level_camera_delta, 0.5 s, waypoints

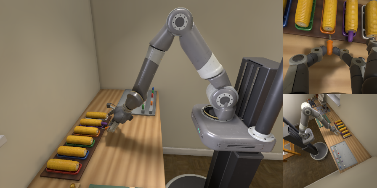R -184 586 765, -59 80 14, 7 -12 99, 11, tips 0 -19 176, 30 100 174, 0 16 178, -30 94 176. Base. Camera 660, 0 43 90, 100 -1 0

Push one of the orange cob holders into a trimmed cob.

R487520495498502506489t500508497i500499500m500485494r500500500 B500500501
